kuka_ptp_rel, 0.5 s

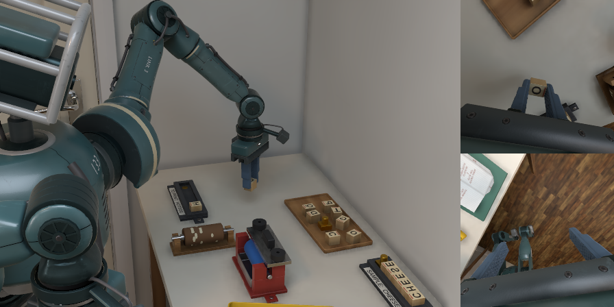R joints 151 58 -127 99 -59 103 -145, 396 -332 331, 0 0 -100, 0 -100 0, 110. L joints 20 131 -73 105 130 -43 -42, 160 618 79, 2 1 -100, -10 -100 -1, 27. Torso joints 338. Base. Camera 744 -711 830, -39 82 -42, 90 43 0

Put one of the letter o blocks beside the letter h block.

R: PTP_REL {A1 -0.08, A2 -0.01, A3 -0.03, A4 -0.01, A5 -0.03, A6 -0.07, A7 -0.03}
L: PTP_REL {A1 13.49, A2 11.57, A3 -17.02, A4 14.70, A5 -10.12, A6 4.26, A7 -33.31}
L: GRIP(21.0)
